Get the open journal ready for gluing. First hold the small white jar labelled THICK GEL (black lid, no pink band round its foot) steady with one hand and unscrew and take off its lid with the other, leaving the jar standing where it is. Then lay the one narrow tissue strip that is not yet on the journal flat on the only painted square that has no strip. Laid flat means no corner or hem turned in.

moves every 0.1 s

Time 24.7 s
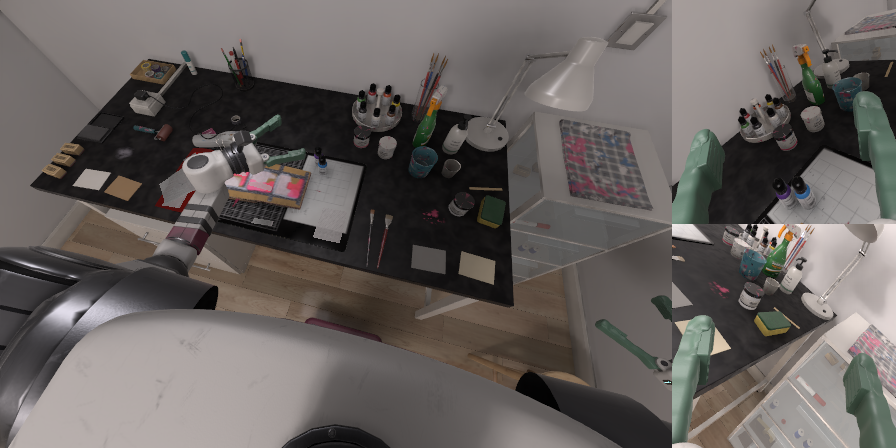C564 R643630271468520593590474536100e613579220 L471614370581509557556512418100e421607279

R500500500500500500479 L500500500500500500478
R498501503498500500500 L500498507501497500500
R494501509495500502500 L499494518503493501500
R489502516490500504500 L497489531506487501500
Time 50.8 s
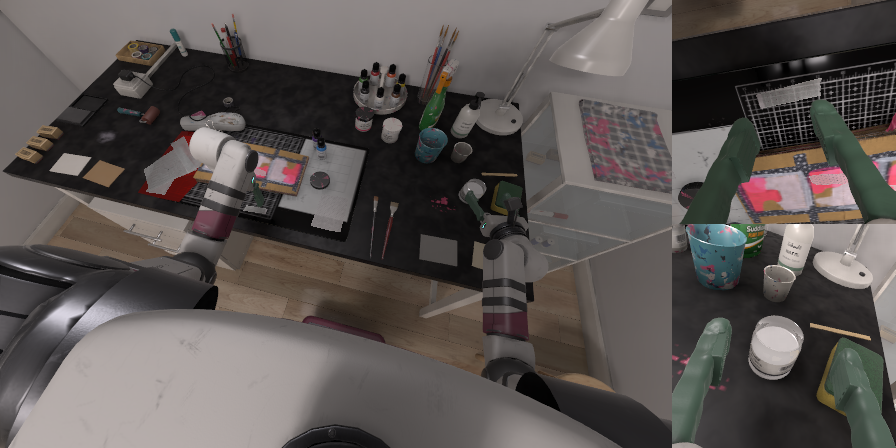C564 R598642345507532594600500493079e567614239 L438648344502600507401500516042e432610282

L500500500500500500500
hold
hold
L500505501
L500513501
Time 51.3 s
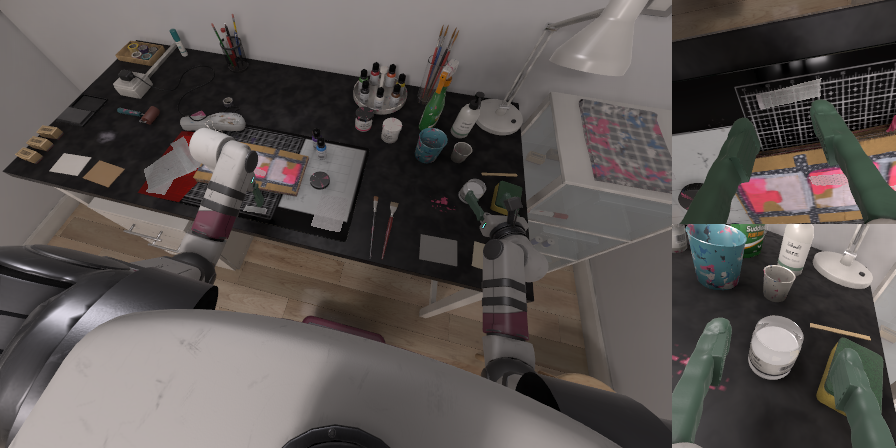C564 R598642345507532594600500493079e567614239 L438649344502600507401501516042e432610282

L499519502500500501500
L499523502
L499520502
L500515501
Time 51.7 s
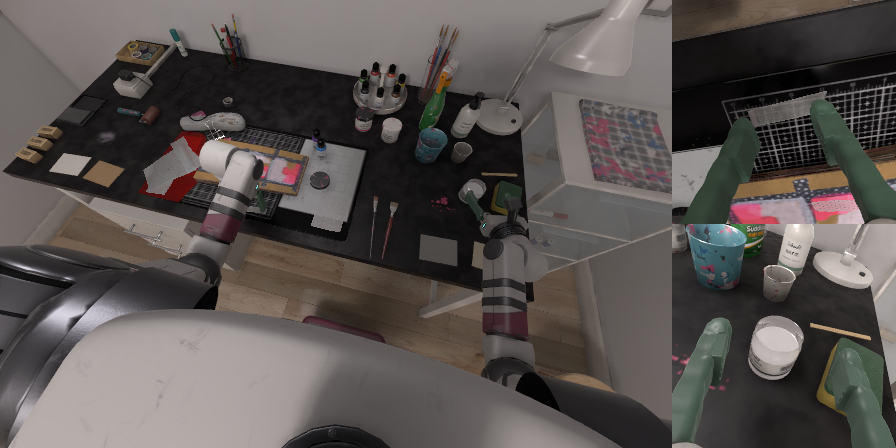C564 R598642345507532594600500493079e567614239 L438657345501600506401500516042e434610281

L500512500
L500510500
hold
L500501500
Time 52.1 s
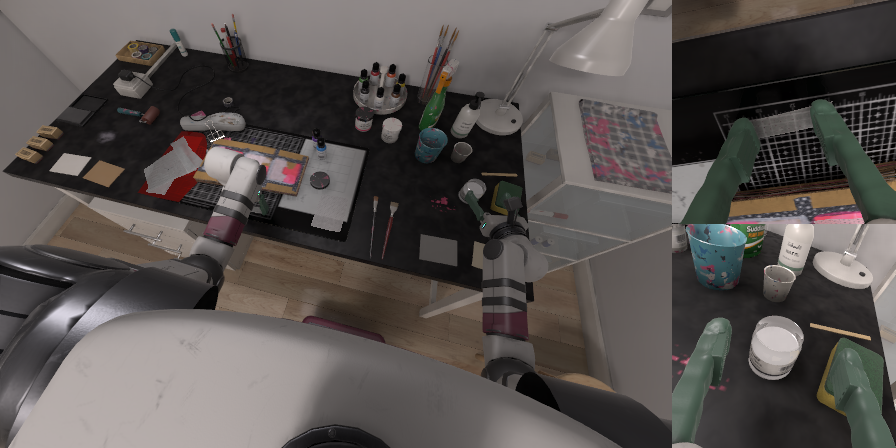C564 R598642345507532594600500493079e567614239 L438662345501600507401500516042e435611281

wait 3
L500503500
L500505500
L500507499
L500508499
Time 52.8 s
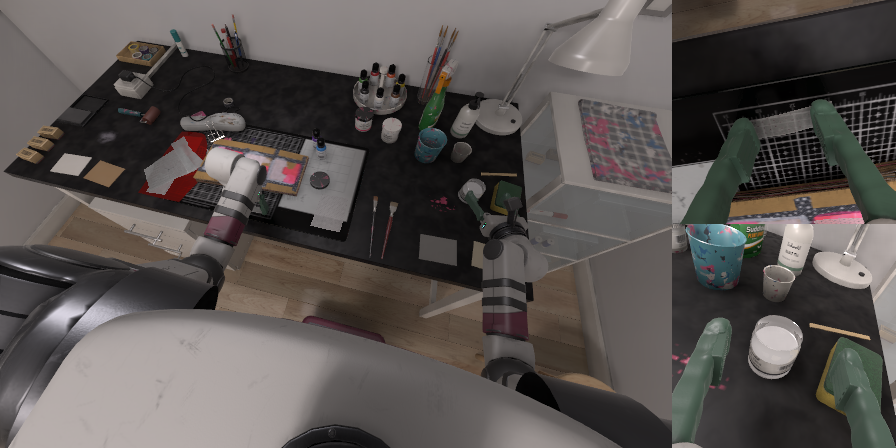C564 R598642346507532594600500493079e566614240 L438663346500600507401499516042e435611281

hold
L500507499
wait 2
L500507499500500500490
L500507499500500500490
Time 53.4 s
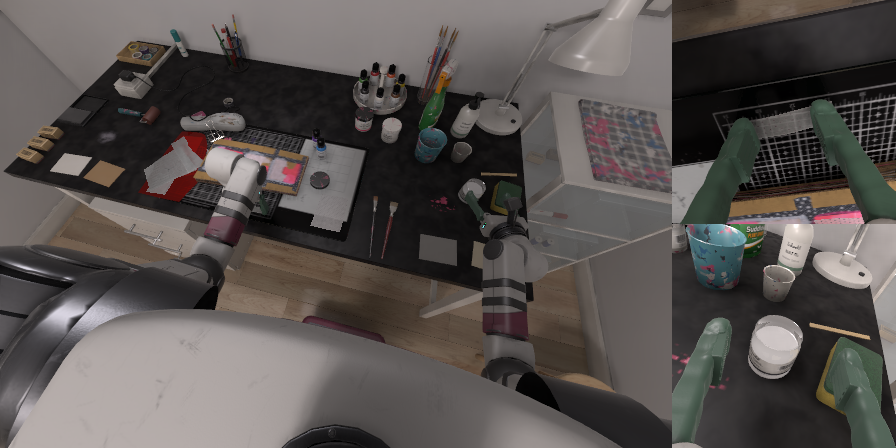C564 R598642346507532594600500493079e566614240 L438662346500600508401499516042e435611281

L500507499499500500490
hold
hold
L499507500499500500490
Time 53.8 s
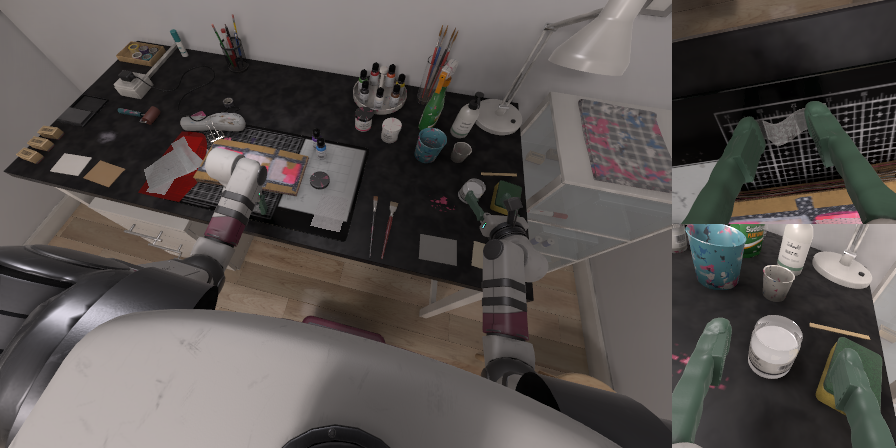C564 R598642346507532594600500493079e566614240 L438663346500600508401499516032e435611281

L499507500499500500490
L499506500500500500490
L499506499500500500490
L499506499500500500491
